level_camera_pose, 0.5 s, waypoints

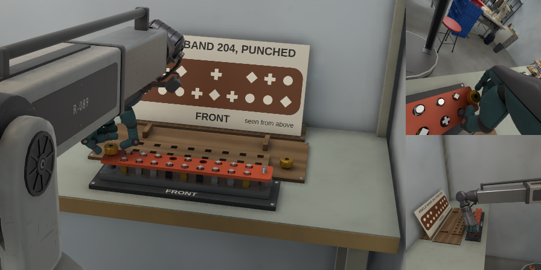R -159 557 1162, 0 100 1, -89 1 -46, 17, tips 17 22 104, 17 73 106, 6 36 87, -9 31 78, -18 32 70. Base. Camera 604, 1 41 91, 100 -3 0
R460639540500600501411501454017t500500500i500500500m500500500r500500500l500500500 B500500500

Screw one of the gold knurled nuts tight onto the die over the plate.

R460639540500600500426500432015t500502500i500498500r500500499l501501500
